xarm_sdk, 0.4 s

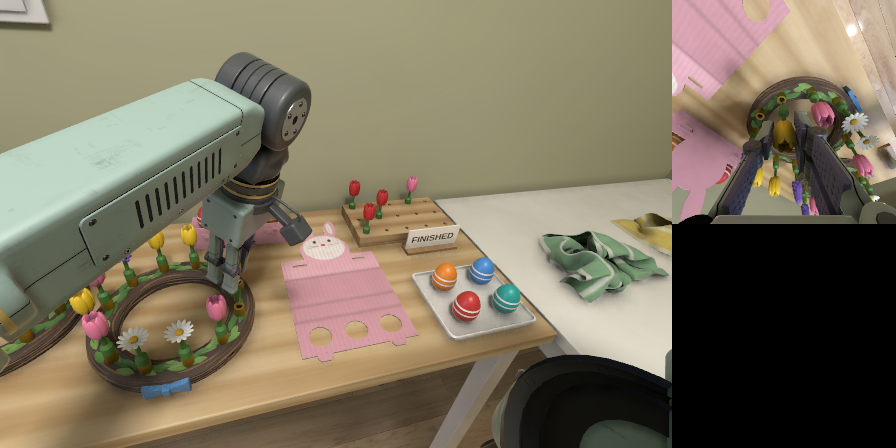R 625 -61 121, 25 7 -97, -26 97 0, 24. Camera 311 132 455, 49 -66 -58, -77 -64 8
arm.set_servo_cartesian([625.3, -61.0, 120.6, 179.8, 15.0, -165.1])
arm.set_gripper_position(169)

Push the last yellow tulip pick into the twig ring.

arm.set_servo_cartesian([625.8, -62.5, 112.7, 179.8, 15.0, -165.0])
arm.set_gripper_position(143)
